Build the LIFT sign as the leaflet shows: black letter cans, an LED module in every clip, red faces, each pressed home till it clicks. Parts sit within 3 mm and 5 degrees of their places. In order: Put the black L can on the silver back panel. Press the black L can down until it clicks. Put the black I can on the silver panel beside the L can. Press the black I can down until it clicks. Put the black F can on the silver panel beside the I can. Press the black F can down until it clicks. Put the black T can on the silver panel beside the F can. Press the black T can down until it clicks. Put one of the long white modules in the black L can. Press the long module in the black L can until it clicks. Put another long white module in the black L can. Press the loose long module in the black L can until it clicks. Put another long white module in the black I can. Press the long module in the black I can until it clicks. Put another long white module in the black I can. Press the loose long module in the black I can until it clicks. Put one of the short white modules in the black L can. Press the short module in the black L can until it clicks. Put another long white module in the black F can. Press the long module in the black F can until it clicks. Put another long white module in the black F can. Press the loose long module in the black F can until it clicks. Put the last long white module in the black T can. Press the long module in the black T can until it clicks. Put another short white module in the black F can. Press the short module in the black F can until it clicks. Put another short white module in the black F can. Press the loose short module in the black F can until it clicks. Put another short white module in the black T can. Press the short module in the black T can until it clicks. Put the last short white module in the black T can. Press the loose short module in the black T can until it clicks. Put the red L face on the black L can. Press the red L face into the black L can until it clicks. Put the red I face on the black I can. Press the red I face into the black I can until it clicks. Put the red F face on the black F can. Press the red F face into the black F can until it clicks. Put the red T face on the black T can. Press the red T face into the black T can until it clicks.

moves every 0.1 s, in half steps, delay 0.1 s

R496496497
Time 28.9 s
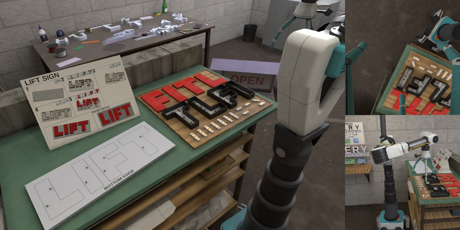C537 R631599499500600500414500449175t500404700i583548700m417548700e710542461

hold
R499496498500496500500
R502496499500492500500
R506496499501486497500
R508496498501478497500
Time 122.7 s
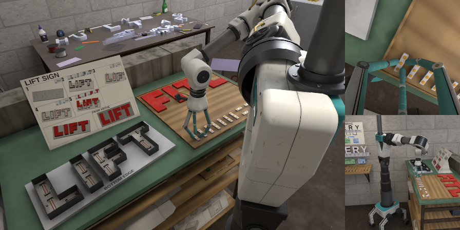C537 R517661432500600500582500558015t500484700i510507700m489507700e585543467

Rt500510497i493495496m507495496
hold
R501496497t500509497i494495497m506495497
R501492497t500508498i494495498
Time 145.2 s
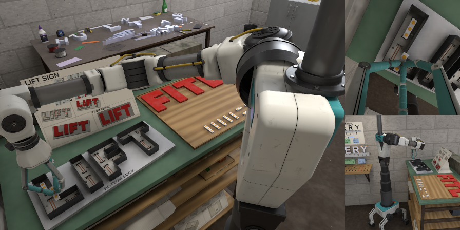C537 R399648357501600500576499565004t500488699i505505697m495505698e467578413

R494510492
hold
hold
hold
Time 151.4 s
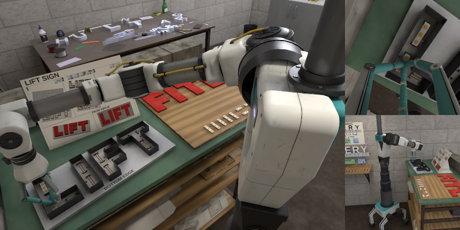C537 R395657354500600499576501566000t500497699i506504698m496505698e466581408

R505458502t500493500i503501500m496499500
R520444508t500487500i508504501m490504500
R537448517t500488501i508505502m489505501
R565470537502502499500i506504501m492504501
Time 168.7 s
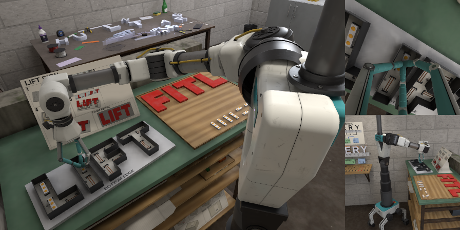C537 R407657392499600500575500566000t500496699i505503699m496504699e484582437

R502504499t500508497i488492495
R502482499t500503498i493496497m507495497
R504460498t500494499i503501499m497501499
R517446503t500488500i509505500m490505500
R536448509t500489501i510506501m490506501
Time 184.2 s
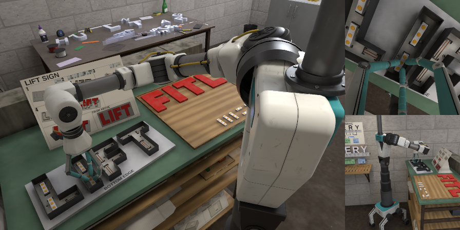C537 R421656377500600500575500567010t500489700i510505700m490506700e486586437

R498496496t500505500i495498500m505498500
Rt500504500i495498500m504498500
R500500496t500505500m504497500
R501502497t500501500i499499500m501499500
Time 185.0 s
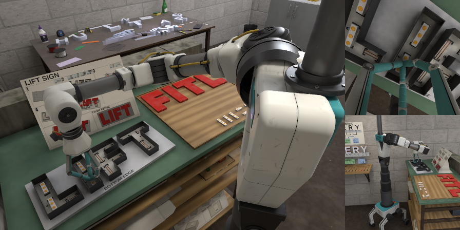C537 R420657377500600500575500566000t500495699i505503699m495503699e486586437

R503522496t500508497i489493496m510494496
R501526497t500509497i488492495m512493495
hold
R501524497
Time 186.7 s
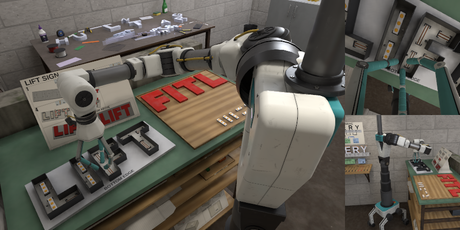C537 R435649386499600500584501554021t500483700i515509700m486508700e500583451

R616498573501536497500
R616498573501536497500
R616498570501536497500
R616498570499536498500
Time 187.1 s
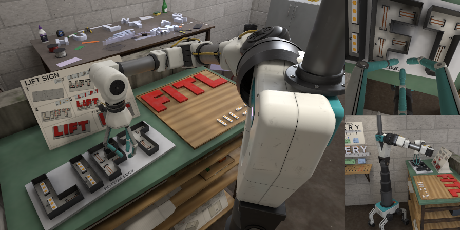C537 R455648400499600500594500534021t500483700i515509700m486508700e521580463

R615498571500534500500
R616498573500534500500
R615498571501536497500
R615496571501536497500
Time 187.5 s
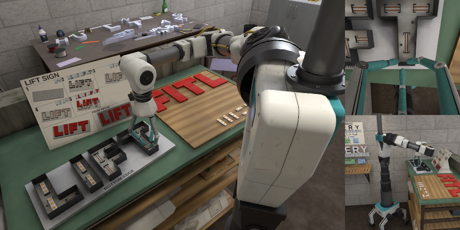C537 R474649413499600500599501514021t500483700i515509700m486508700e545571471

R615498571499536498500
R615498571500536500500
R616498570500536500500
R615496571499536498500
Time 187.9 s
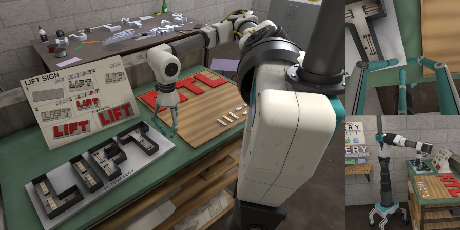C537 R494649426500600500600500492021t500483700i515509700m486508700e570554471

R615496571499536498500
R614496574500536500500e615380444
R615498571500536500500
R616498570500536500500
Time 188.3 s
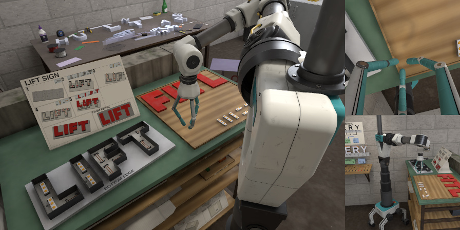C537 R514649439500600500596500471021t500483700i515509700m486508700e591533463

R616498573500534500500
R616498573500534500500
R616498573500536500500e566436430
R615498571502536499500e563452434
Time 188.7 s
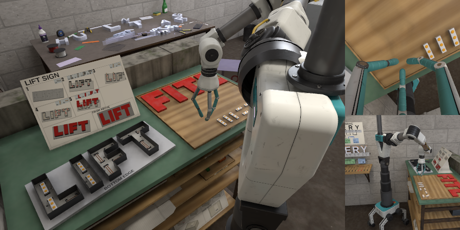C537 R534649451500600499588500452021t500483700i515509700m486508700e604518451

R615498571502536499500
R615498571500536500500
R614498574500536500500
R611504573500534500500
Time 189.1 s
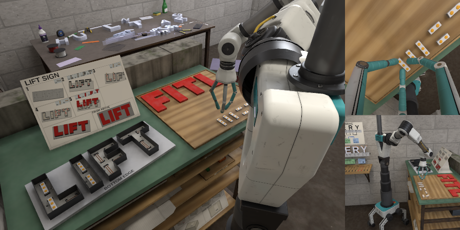C537 R554649464500600500575500434021t500483700i515509700m486508700e614512440

R604510567502532499500e536514469
R588524553501528497500
R567534541502522499500
R538536524
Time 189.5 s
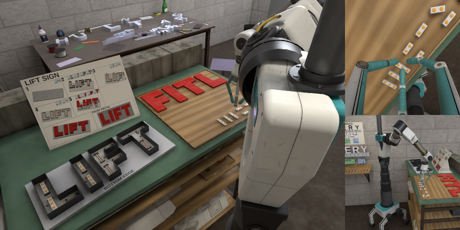C537 R571651476500600500561500421021t500483700i515509700m486508700e619514436

R517530512
R503518501
hold
R499500498
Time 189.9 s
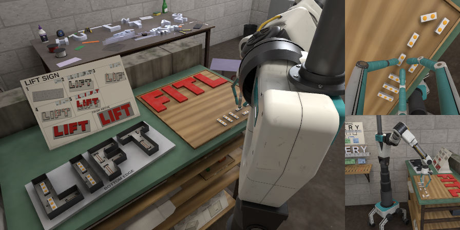C537 R575656478500600500559500419021t500483700i515509700m486508700e619516437

hold
hold
R498502496
R498508496500502500500
R498514496
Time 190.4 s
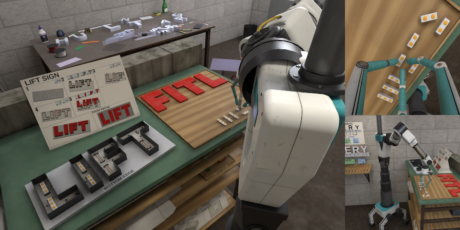C537 R575657478500600500558500419021t500483700i515509700m486508700e618516438

R497516499
R497514499
R497512499
R499508498
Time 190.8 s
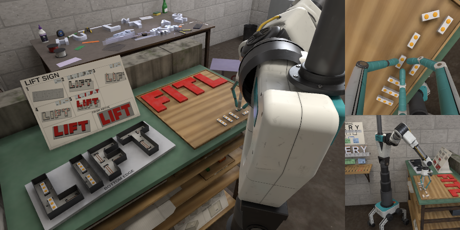C537 R575660478500600500558500418021t500483700i515509700m486508700e618518439

R498506496
hold
hold
hold
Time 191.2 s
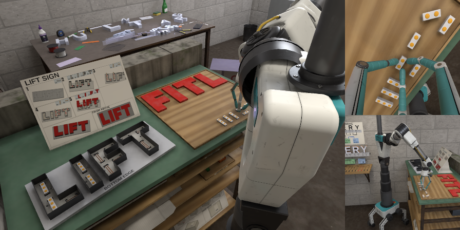C537 R575661478500600500558500418021t500483700i515509700m486508700e617518440

Rt500503500i497498500m503498500
Rt500505500i495497500m505497500
Rt500505500
Rt500500499i495497499m505497499
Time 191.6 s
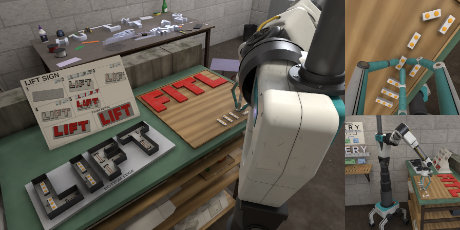C537 R575661478500600500558500418017t500485700i513508700m488507701e617518440

Rt500505498i495496497m506496497
Rt500509497i491494496m510494496
hold
R499496498
R499492498m504495498
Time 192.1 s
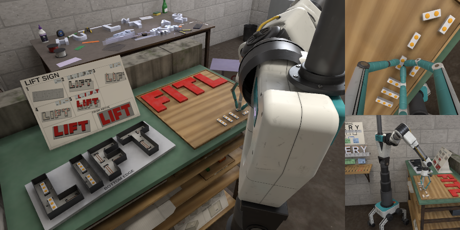C537 R575661478500600500558500418008t500486699i507506698m494506698e617518440

R499484498
R499478498t500505498i495496498m504495497
R499472498t500506498i494495497m505495497
R497472499
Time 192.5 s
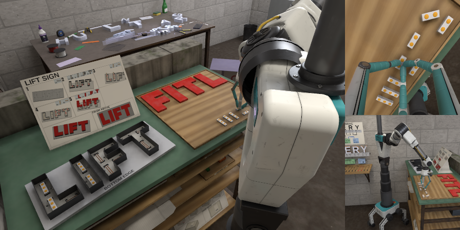C537 R575659478500600500558500418004t500488698i506505698m495505698e618516438

R497480499
hold
hold
hold
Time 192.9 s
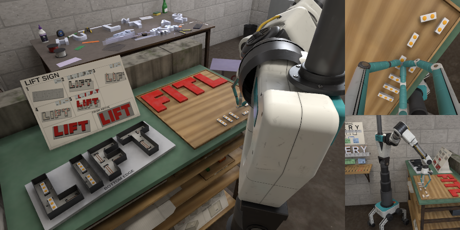C537 R575656478500600500558500419004t500488699i506505697m495505697e618515437

R498492496
R496488497
R496480495
R489474492e505502496
R481468485
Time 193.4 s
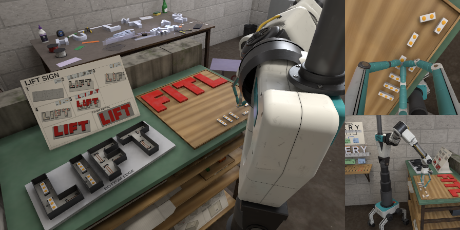C537 R575654478500600500558500418004t500488699i506505697m495505697e619514436

R469466477
R458468469
R445474460499498498500
R434482452
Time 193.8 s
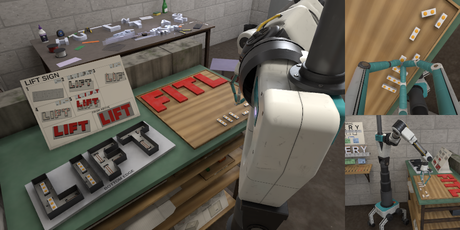C537 R569649474500600500558500418004t500488699i506505697m495505697e617510435

R424488444
R414494437e467504536
R404496431498498501500
R397498426
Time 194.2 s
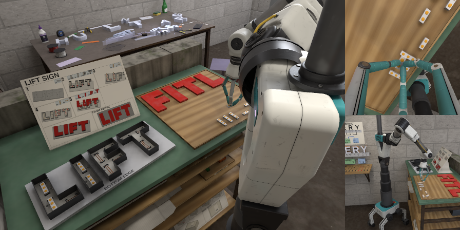C537 R556647465501600500559500419004t500488699i506505697m495505697e611509440

R393498423
R390498420500498500500
R389498418e444556567
R388498417e443572570
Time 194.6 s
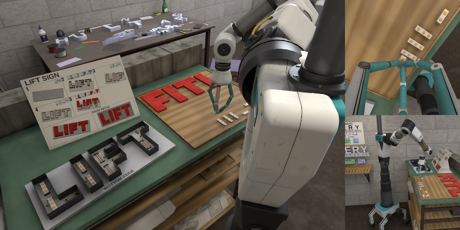C537 R538647452500600500560499420004t500488699i506505697m495505697e602514451

R388498417500498500500e438588573
R389498418e426602572
R389498418
R391498417501498502500
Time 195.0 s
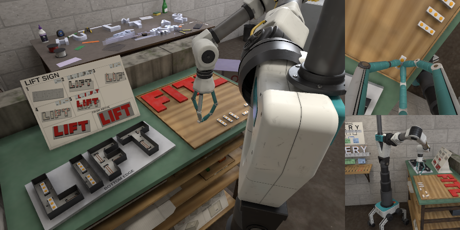C537 R519647438501600500560499420004t500488699i505505697m495505697e589531464

R391498417
R391498417
R391498417500498500500
R391498417
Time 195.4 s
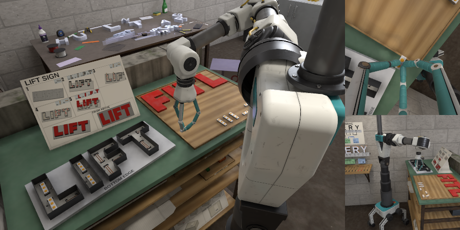C537 R500647424500600500561500421004t500488699i505505697m495505697e569556471

R391498417
R391498417e355606481
R390498416501498502500e356590470
R391498417e361574461
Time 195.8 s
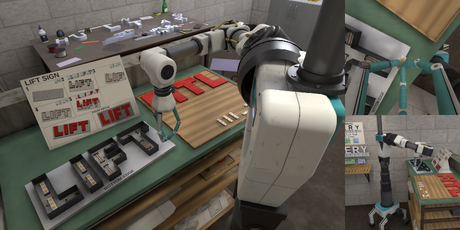C537 R481647411500600499562499421004t500488699i505505697m495505697e543577469

R393498417e365564452
R394498418500498500500e372552447
R394498418
R392496419501498502500
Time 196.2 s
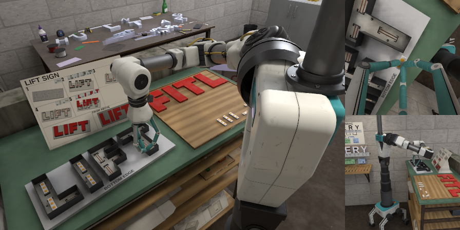C537 R462647397501600499563499422004t500488699i505505697m495505697e519587459

R393496417501498502500
R393498417
R394498418501498502500e394496429
R397498421501498502500e401478433
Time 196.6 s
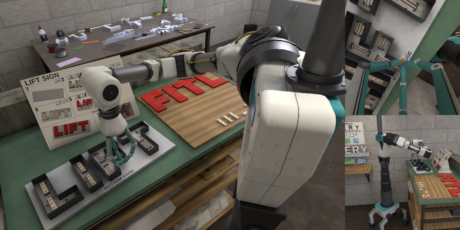C537 R443647383501600499564499423004t500488699i505505697m495505697e498590446

R401496426e409476433
R409496431e425484432
R416498436499498503500
R425498443
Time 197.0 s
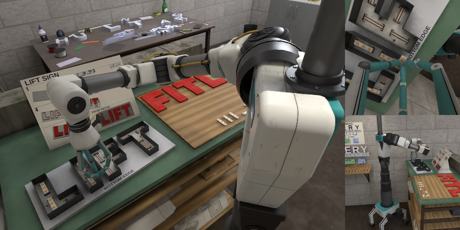C537 R426647370501600500564499423004t500488699i505505697m495505697e483587433

R435498449
R445498456
R453500463
R464506471
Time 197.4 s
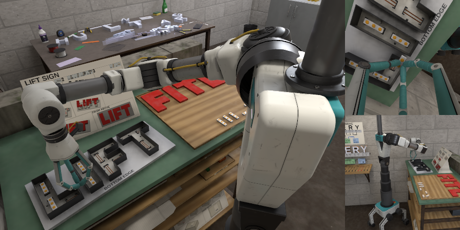C537 R415647362501600500565499424004t500488699i505505697m495505697e476585424

R473512477
R484512486
R494510492
hold
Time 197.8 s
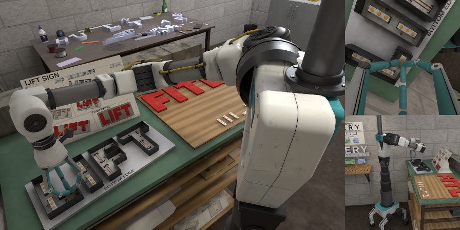C537 R410649358500600500565499424004t500488699i505505697m495505697e474586420

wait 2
R501498497
hold
R501504497
R502512499499500498500
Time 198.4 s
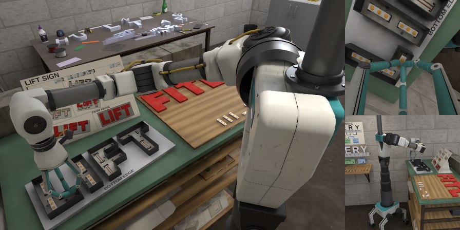C537 R410650358500600500565500424004t500488699i505505697m495505697e474586420

R504520498496500497500
R502526499496500495500
R502526499
R502522499496500497500
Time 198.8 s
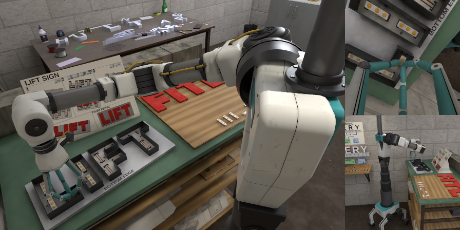C537 R410654358502600498565497424004t500488699i505505697m495505697e475588420

R501514497
R501510497
hold
R501502497
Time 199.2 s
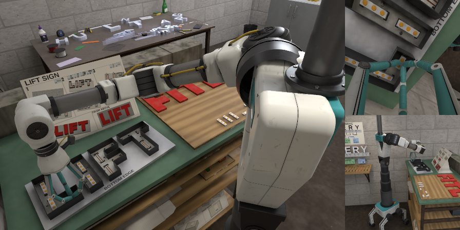C537 R410656358503600496565495424004t500488699i505505697m495505697e475589420

R501500497
R497500495
R495500494
R496500495
